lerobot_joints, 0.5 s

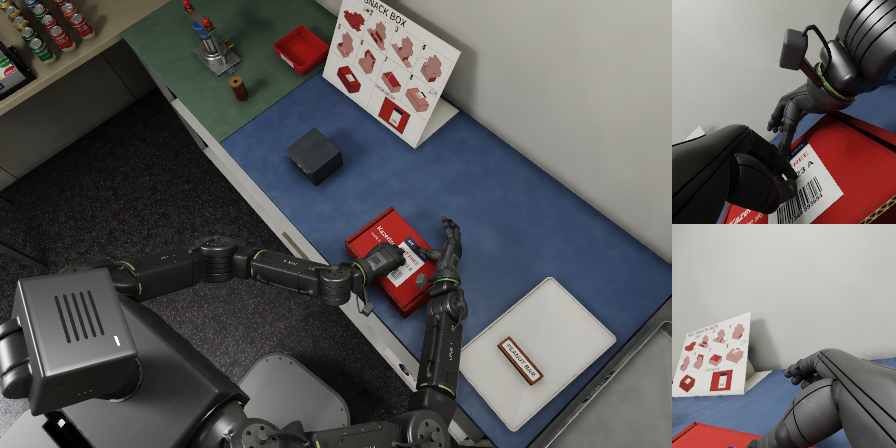R joints 40 39 -59 68 7 12 107, 652 -167 943, 34 83 -43, 92 -21 32, 81, tips 23 -13 102, 18 89 104, 4 89 106, -10 90 102, -24 88 86. L joints 42 0 -71 84 -13 -65 65, 542 -142 936, 39 -12 -91, -88 25 -41, 0, tips 13 -38 102, 18 -49 106, 3 -48 105, -10 -48 102, -23 -50 91. Torso joints 801. Base. Camera 223 -360 1979, 28 35 -90, 61 -78 -12
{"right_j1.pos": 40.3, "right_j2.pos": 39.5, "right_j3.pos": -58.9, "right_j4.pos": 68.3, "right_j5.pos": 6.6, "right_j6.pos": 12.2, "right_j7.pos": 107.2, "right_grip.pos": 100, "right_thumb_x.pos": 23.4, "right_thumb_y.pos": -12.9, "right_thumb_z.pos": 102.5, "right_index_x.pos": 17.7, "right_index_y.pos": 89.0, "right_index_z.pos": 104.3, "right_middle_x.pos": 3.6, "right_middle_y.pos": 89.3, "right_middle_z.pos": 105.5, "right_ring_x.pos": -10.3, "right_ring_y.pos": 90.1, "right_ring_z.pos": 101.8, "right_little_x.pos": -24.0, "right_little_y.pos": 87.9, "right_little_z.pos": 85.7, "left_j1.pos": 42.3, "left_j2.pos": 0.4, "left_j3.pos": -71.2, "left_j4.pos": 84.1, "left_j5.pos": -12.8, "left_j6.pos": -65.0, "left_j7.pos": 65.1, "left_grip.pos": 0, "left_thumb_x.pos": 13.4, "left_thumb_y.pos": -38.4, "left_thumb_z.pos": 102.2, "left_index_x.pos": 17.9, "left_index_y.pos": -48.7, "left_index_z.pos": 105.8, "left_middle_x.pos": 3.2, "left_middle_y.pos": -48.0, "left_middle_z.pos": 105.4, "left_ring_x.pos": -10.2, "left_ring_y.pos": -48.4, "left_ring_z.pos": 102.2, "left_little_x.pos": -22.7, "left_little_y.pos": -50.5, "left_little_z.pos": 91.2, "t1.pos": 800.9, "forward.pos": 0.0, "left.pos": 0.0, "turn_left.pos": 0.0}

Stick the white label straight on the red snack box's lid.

{"right_j1.pos": 38.7, "right_j2.pos": 40.6, "right_j3.pos": -55.1, "right_j4.pos": 71.8, "right_j5.pos": 6.9, "right_j6.pos": 8.7, "right_j7.pos": 104.7, "right_grip.pos": 100, "right_thumb_x.pos": -10.5, "right_thumb_y.pos": -5.4, "right_thumb_z.pos": 98.9, "right_index_x.pos": 17.7, "right_index_y.pos": 89.0, "right_index_z.pos": 104.4, "right_middle_x.pos": 3.6, "right_middle_y.pos": 89.4, "right_middle_z.pos": 105.5, "right_ring_x.pos": -10.3, "right_ring_y.pos": 89.8, "right_ring_z.pos": 101.8, "right_little_x.pos": -24.0, "right_little_y.pos": 88.1, "right_little_z.pos": 86.1, "left_j1.pos": 40.6, "left_j2.pos": 2.4, "left_j3.pos": -71.1, "left_j4.pos": 92.6, "left_j5.pos": -13.1, "left_j6.pos": -71.1, "left_j7.pos": 63.4, "left_grip.pos": 23, "left_thumb_x.pos": 11.4, "left_thumb_y.pos": -16.5, "left_thumb_z.pos": 106.5, "left_index_x.pos": 17.9, "left_index_y.pos": -48.0, "left_index_z.pos": 105.6, "left_middle_x.pos": 3.2, "left_middle_y.pos": -47.5, "left_middle_z.pos": 105.7, "left_ring_x.pos": -10.3, "left_ring_y.pos": -48.4, "left_ring_z.pos": 102.3, "left_little_x.pos": -22.8, "left_little_y.pos": -50.4, "left_little_z.pos": 91.2, "t1.pos": 800.1, "forward.pos": 0.0, "left.pos": -0.2, "turn_left.pos": 0.0}
